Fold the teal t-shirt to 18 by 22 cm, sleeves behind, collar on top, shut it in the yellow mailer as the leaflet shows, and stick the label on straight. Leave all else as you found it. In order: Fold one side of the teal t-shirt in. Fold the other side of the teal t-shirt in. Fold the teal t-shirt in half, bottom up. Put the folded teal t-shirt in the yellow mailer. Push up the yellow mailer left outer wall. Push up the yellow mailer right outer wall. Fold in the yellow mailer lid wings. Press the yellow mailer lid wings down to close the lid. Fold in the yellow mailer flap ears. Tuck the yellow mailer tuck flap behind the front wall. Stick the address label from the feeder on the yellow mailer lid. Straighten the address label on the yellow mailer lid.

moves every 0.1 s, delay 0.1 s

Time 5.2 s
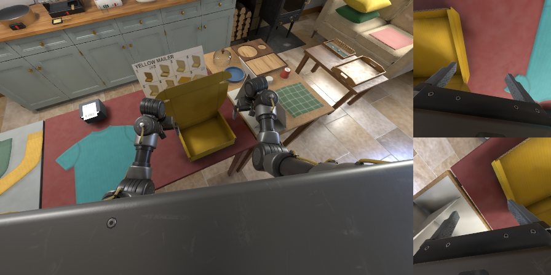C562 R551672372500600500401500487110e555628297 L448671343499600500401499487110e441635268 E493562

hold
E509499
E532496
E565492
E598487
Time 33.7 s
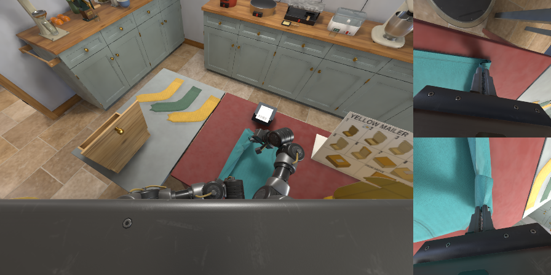C560 R564689354471586542421454540004e554639265 L515698291482595525414472542003e449638265 E500560

R510517495501503505500 L503505498503500502500
R507517496502503505500 L502506499503500502500
R505516497502503504500 L501506499
R504516498501503504500 L501505499502500501500
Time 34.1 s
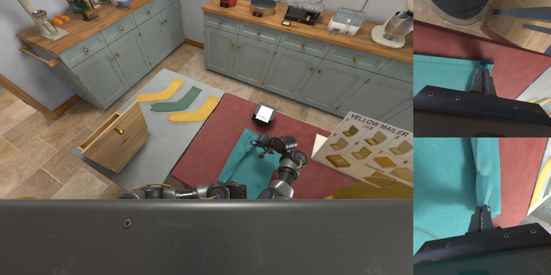C560 R568696352467583545426448542004e557640263 L516701290479594529414469541003e451637267 E500560

R502515498501503504500 L500504500502499501500
R501513499501502503500 L501503500
R500508499 L500502500501500501500
hold
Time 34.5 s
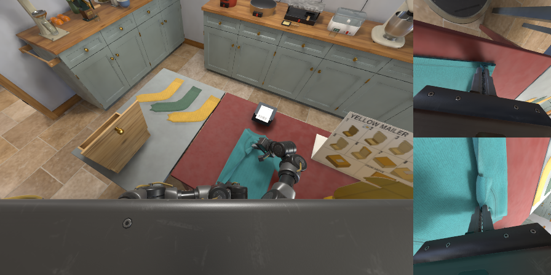C560 R568702351465581547429444543004e559640262 L517702290478593530414467540003e453637268 E500560

R500500500
hold
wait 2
R500499500500500500506 L500498500500500500510
R500497500500500501514 L500497500500500500515
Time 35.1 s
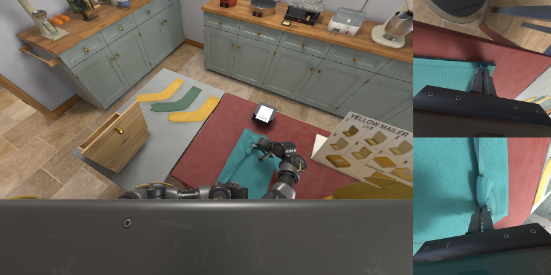C560 R568702351465581547429444543004e559640262 L516702290478593531415466540003e453637268 E500560

R499496500 L500497500
R500496500500500500522 L499497500500500500509
R500497500 L499497500
R500496499 L500496500500500499500
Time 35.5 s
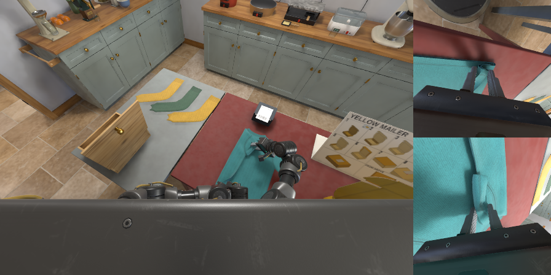C560 R569700351464581547429444543027e559640263 L516701290478593531415467540027e452637268 E500560

R502492496 L500490500498501495500
R505488494 L500484500496502490500
R506486492 L500481500495502487500
R504485491 L497481502496502487500
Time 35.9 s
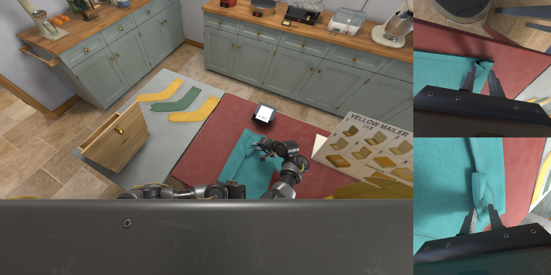C560 R569697350464581547429444543027e557640263 L516697290485595528413474542027e448638267 E500560

R499486487499497496500 L488483511499498489500
R494487484498494493503 L478486522502495492503
R490488481497492491500 L473487528503493494500
R490489483498493492500e493501494 L473488526503493495500
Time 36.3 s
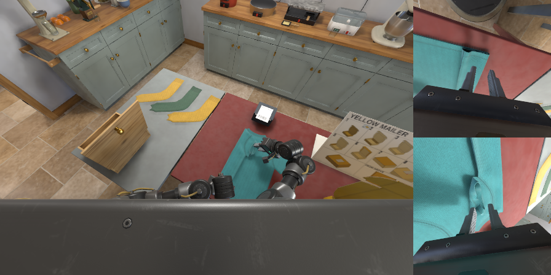C560 R569691344468584544424449540027e553639262 L511689296501596526409490539028e434640263 E500560

R494493489499496495500e510504489 L483492517502495496500
R499498495499498498500e527506486 L494497506
Re537505485
R501501500e540504485
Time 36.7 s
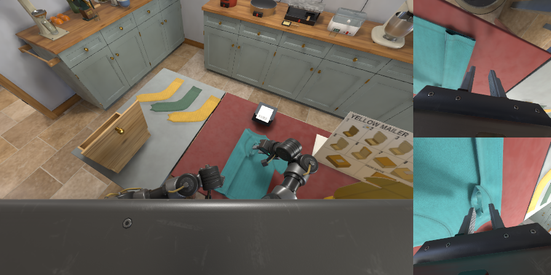C560 R567688340472587540418456537030e562641257 L505686302504596528406494534030e430640262 E500560

Re541502485
Re542500487
Re543497489
Re544494492
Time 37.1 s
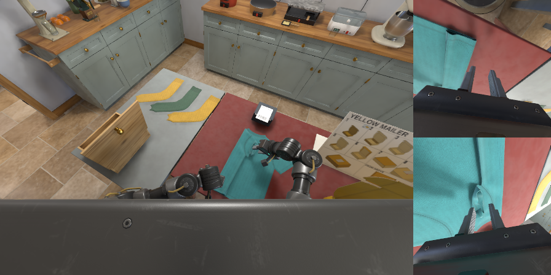C560 R567688340471587540418456537030e574642252 L505686302503596529406493534030e430640262 E500560

Re544492494
Re543489497
Re543487500
R499498498500499500500e540485503 L497499503500499500500
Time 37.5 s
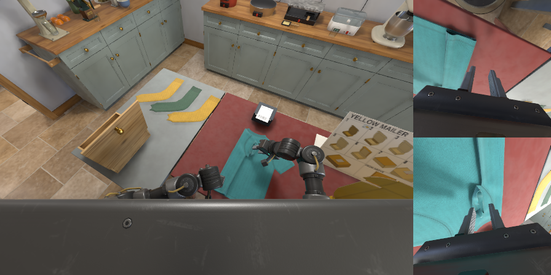C560 R567688340471587540418456537030e591638250 L505686302503596529406493534030e429640262 E500560

R495494491499497496500e530488504 L487494512501496498500
R492489485498494493500e516492504 L478489522502494495503
R490487481498492491500e508496506 L472487527503493494500
R489487481498492491503e509494510 L472488527503492494500
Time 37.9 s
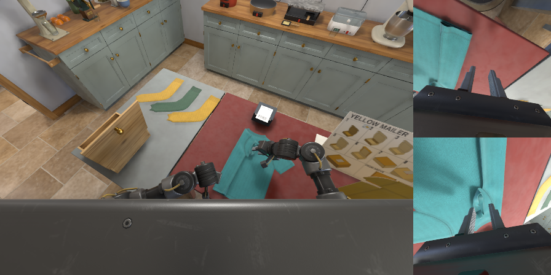C560 R565686336475589537414462533030e604633252 L499683308506595530404497528033e424640259 E500560

R489488481497492491500e512491516 L482493524502494497500
R490489482497492492500e513489521 L493498522500496499500
R488494486498493494500e509491521 L499501524499497500500
R483499488498493496500e505493520 L499501528499496500500
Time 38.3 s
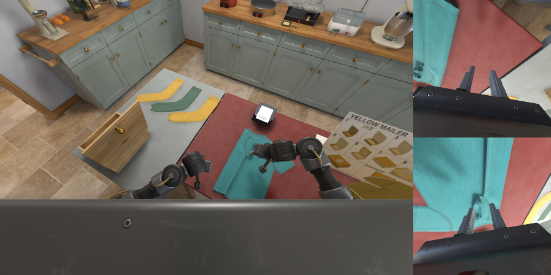C560 R561681329482593533407473525033e609630257 L493681317508594532402500521033e425641258 E500560

R476501487498492496500e501493523 L498501531499496501500
R470502485497491496500e498492527 L496501533499495501500
R467503483497490496500e495491532 L496502535499495500500
R465503482497489496500e494487540 L497501537499495500500
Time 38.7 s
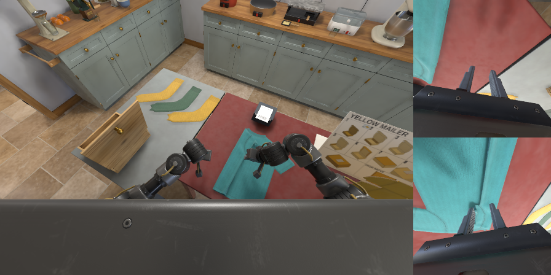C560 R550681322484595528403480514033e609627269 L492682331505595531401500514033e434640263 E500560

R463503480496488496500e490482549 L497502538498495500500
R462503479496487496500e483478556 L497501539499495500503
R461503479496487495500e473477557 L497502538499495500500
R460503478496487495500e463478555 L496501537499494500500
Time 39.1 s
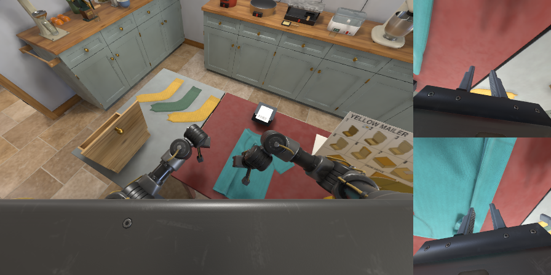C560 R535683314486597521401487497033e602619290 L490682347503596529400500507036e441637272 E500560

R460502479496487495500e455479549 L496500535499495500500
R462503478496487495500e450481542 L497501533499495500500
R464502479497488495500e447483534 L498501531499496500500
R466502481497489495500e448486525 L498501528499496500500
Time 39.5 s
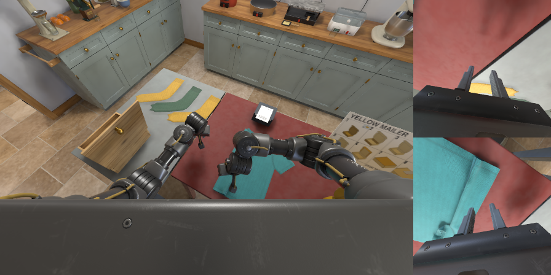C560 R519684305490598514402493480033e582611308 L489683361500596527400501500036e447631283 E500560

R467502482497489496500e450486520 L498500524499497501500
R470502483497490496500e453484517 L498500520499497500500
R475501486497492497500e458484514 L499500511
R480500489498493497500e467487509
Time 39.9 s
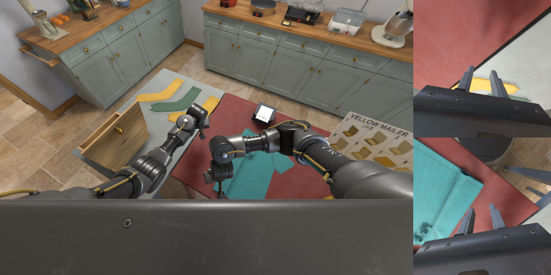C560 R508685299494599510405498467033e567607314 L488683370499597525400500496036e450627289 E500560

R488500493e481493504
Re493497501
hold
hold
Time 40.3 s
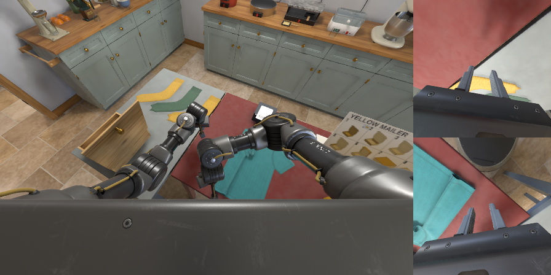C560 R503685296496600508408500462033e558603316 L489683371499597525400500495036e450627290 E500560

hold
B500500497
B500500489
B500500478
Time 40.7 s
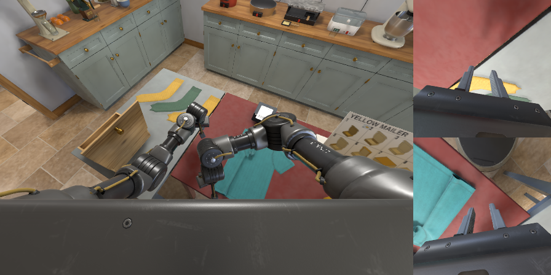C560 R503685296496600508408500462033e559603316 L489683371499597525400500495036e451627290 E500560

B500500467
R502500500 L502500500 B500500458
L502500500 B500500449
L502499500 B500500441
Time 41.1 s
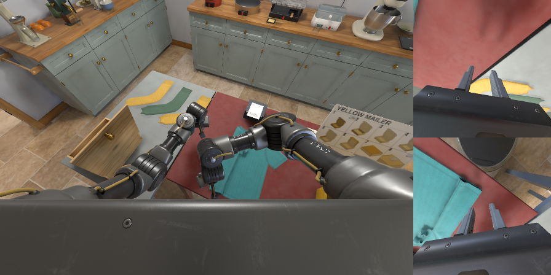C560 R503685296496600508408500462033e560603315 L489684371499597525400500495036e452627291 E500560

B500500434
B500500427
R501500500 L501500500 B500500424
B500500421
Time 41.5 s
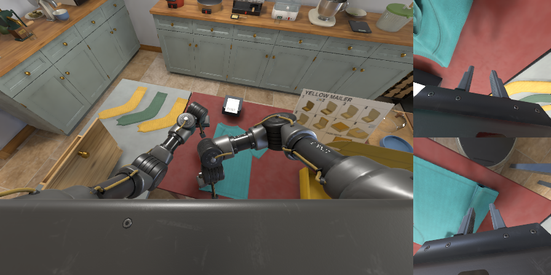C560 R503685296496600508408500462033e558603316 L489683371499597525400500495036e451626290 E500560

B500500420
R500500499 B500500419
B500500420
B500500424
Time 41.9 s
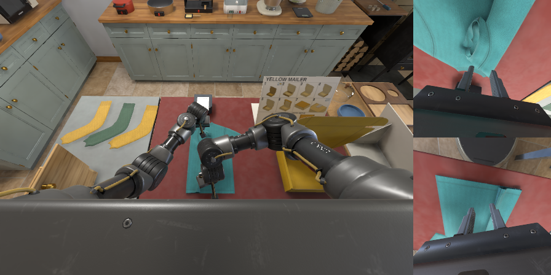C560 R503685296496600508408500462033e561603314 L489683371499597525400500495036e453626291 E500560

B500500428
B500500433
B500500441
B500500449
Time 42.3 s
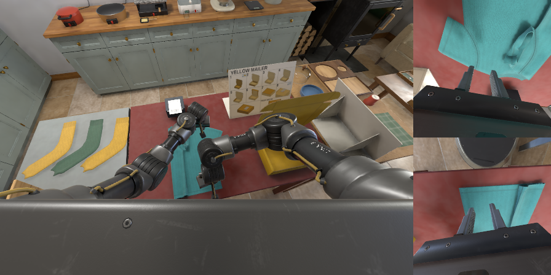C560 R503685296496600508408500462033e558603316 L489683371499597525400500495036e450626290 E500560

L499500499 B500500458
R499500500 L498500499 B500500467
B500500478
B500500489
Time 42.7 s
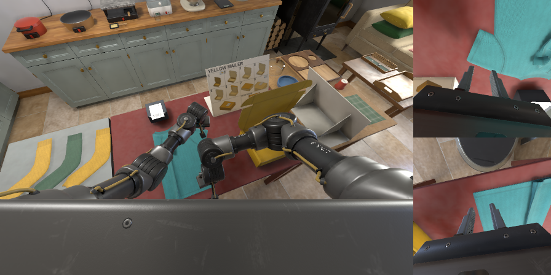C560 R503685296496600508408500462033e558603316 L489683371499597525400500495036e450626290 E500560

R498500500 L498500500
hold
hold
hold
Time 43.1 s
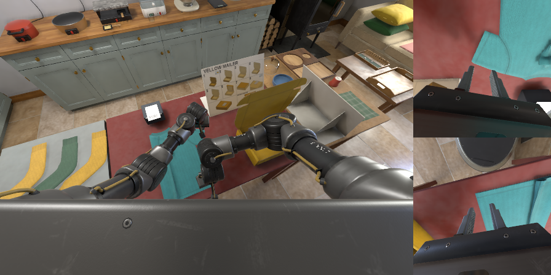C560 R502685296496600508408500462033e558603316 L488683371499597525400500495036e450627290 E500560

hold
R500502500 L482501494
R499503500499500500500e497495503 L464503487
R499505499e496494504 L453505484
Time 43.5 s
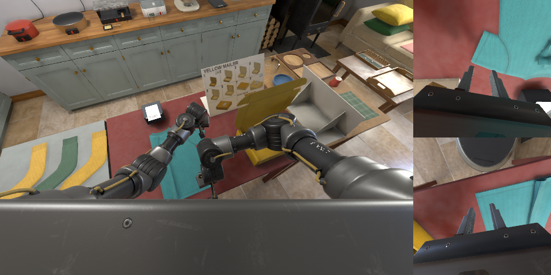C560 R502686296496600508408500462033e557603316 L483684369499597525400500495036e445630285 E500560

R498506500499500499500e496495503 L453505484
R499507500498500499500e498499500 L454505484
R500508501 L455505484
R501509500498500500500 L456506485
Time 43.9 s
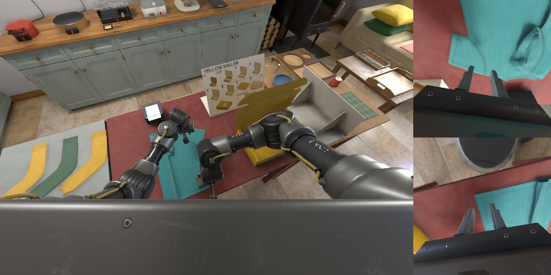C560 R502689296497600506408500462033e557602317 L465686363500597525400501496036e437636275 E500560

R500509500498500499500 L456506484
R498509500 L455505484
R498509500499500499500 L454505484
R499508499498500499500 L455505484
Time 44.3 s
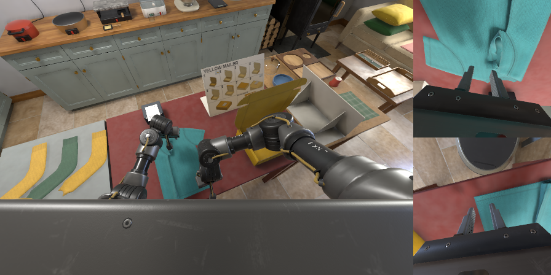C560 R502692296498600504408500462033e556603316 L449688357499597525400501496036e433639267 E500560

R500508500 L458506485
R500508500498500500500 L467510488501500501500
R500507500 L476515490
R499506500499500500500 L481517492
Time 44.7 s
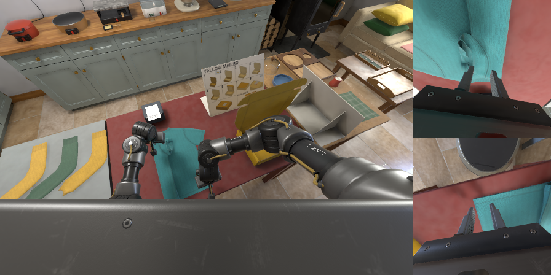C560 R501696296499600501408500462033e556605314 L432691351499597526400500496036e431641260 E500560

R499505500e500505496 L482518493
Re500505497 L489515496
L497512499
L502510500
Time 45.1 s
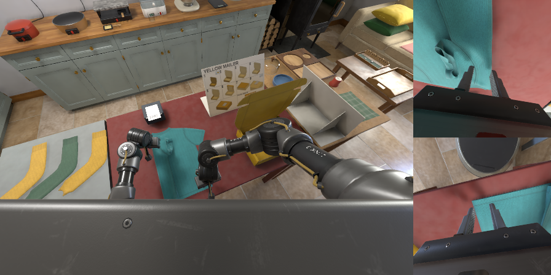C560 R501697296500600500408500462033e556607313 L425698348499597526400500496036e427641257 E500560

L504509501
L509505504
L515502507
L518500508
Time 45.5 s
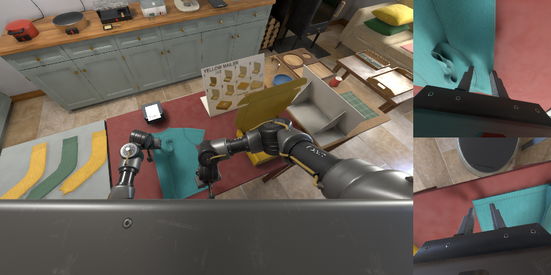C560 R501697296499600500408500462033e556606313 L427701349499597526400500496036e426641258 E500560

L519500507
L519500507
L519500507
L518499508
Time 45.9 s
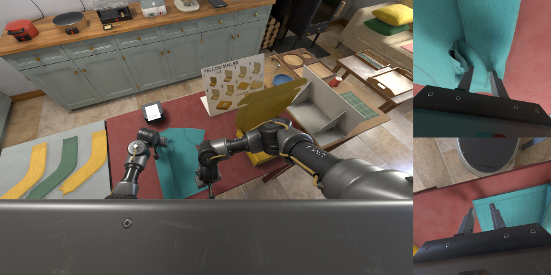C560 R501697296499600500408500462033e556606313 L435701352499597526400500495036e428640262 E500560

L519500507
L519500508
L519500508
L518500508
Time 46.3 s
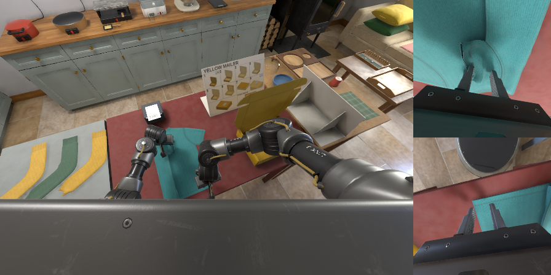C560 R501697296499600500408500462033e556606313 L443701356499597526400500495036e430639266 E500560

L519500508
L519500507
L519500507
L518500508
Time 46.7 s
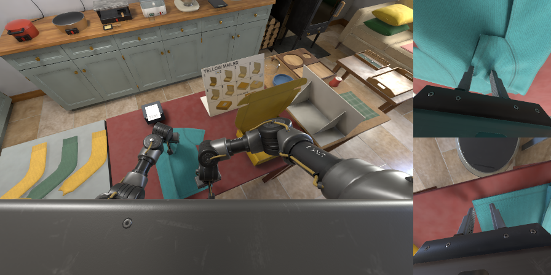C560 R501697296499600500408500462033e556606313 L451701359499597526400500496036e433638270 E500560

L519500507
L519500507
L519500507
L518500508
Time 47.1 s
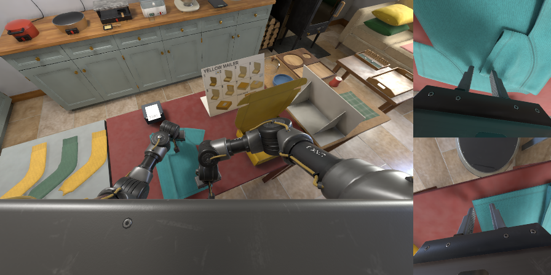C560 R501697296499600500408500462033e556606313 L458702362499597526400500495036e436636275 E500560

L518499508
L520498507
L523496508
L527495509
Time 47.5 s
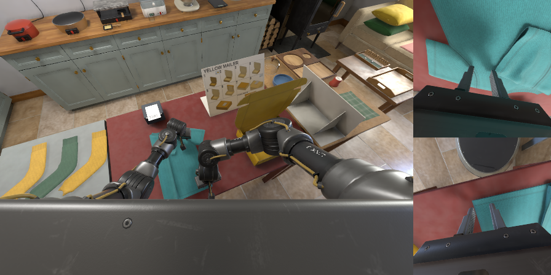C560 R501697296499600500408500462033e556606313 L466701365499596526400500496036e441633280 E500560

L531494511
L533494512
L533494512
L529494511
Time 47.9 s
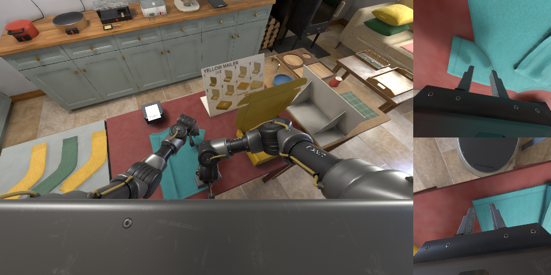C560 R501697296499600500408500462033e556606313 L479699370499596526400500495036e449628287 E500560

L523496508
L513497504
hold
hold
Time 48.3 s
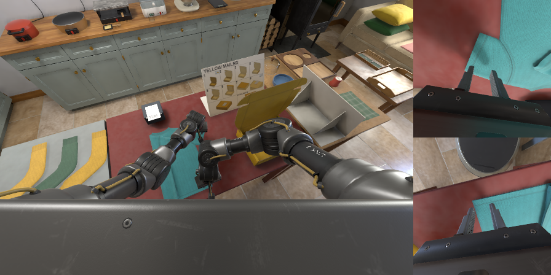C560 R501697296499600500408500462033e556606313 L486698372499597526400500495036e453625291 E500560

L500500500
hold
hold
hold
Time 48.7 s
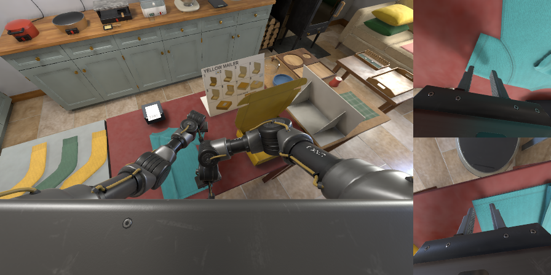C560 R501697296499600500408500462033e556606313 L487697373499596526400500495036e454625291 E500560

hold
Re504509492
Re508518485
Re509523481
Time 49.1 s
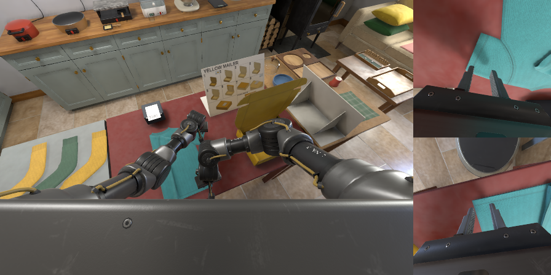C560 R501697296500600500408500462033e558610310 L487698373499596526400500495036e454625291 E500560

Re507522480
Re505522479
Re503518481
R499500500500500500500
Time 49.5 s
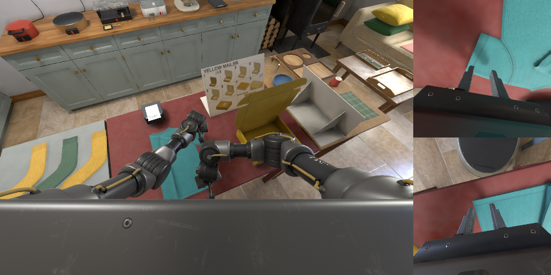C560 R501698296499600500408500462033e560616305 L487698373499596526400500495036e454625291 E500560

hold
hold
hold
R500504500 L500503500
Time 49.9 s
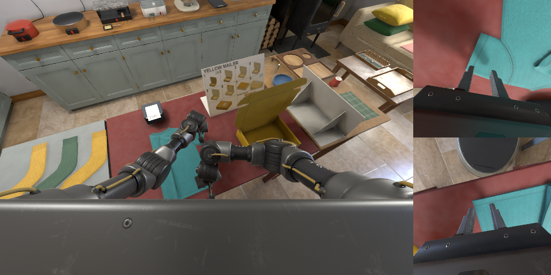C560 R501697296499600500408500462033e560619302 L487698373499596526400500495036e454625291 E500560

R500508500500500499500e498499501 L500507500
R500511500e498498502 L500509499499500500500
R499511501e498498502 L501510499
R500510500 L501509500
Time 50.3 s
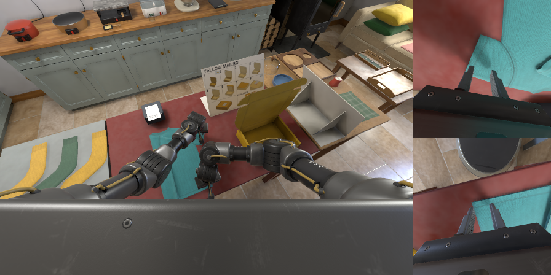C560 R501701296500600500408500462033e560619302 L487700372499597526400500495036e454624292 E500560

R500508500 L501508500
R500505499 L500505499
R500502500
hold
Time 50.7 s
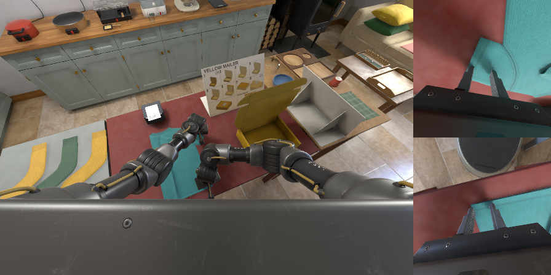C560 R501704296500600500408500462033e560619301 L487703372499597525400500495036e456623293 E500560

R500500500
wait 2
R500501500 L500501501
R500502500 L500502501
R500503499 L500503501
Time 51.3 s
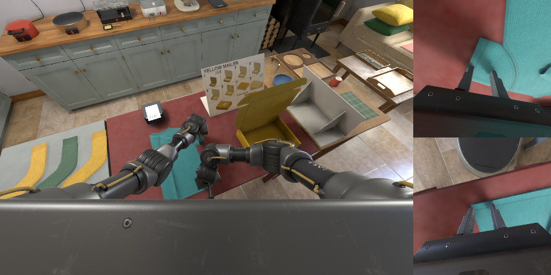C560 R501704296500600500408500462033e560619301 L487704372499597525400500495036e456623293 E500560

R500503499 L500503501
R500503500 L500503501
R500503500 L500503500
R500503500 L500503500
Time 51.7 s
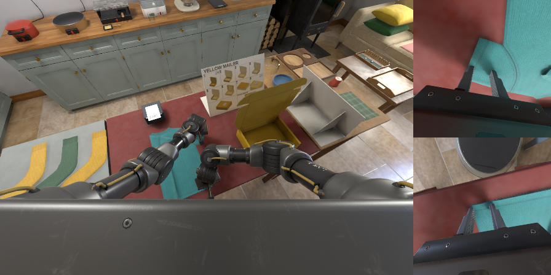C560 R501705296500600500408500462033e560620301 L487704373499597526400500495036e456622294 E500560

hold
hold
R500503500500500500496 L499503500500500500496
R499502500 L498504500
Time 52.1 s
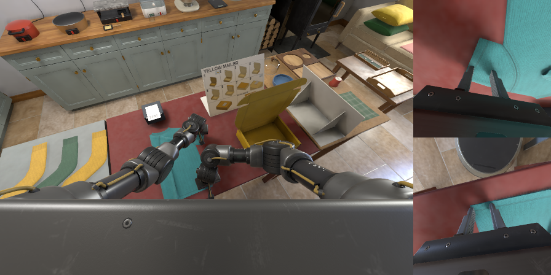C560 R501705296500600500408500462030e560620301 L487704373499597526400500495036e456622295 E500560

R498502499500500499495 L497504500500500500490
L496503499
R498502499500500500496 L496504499499500500496
R498502499500500500500 L495504499
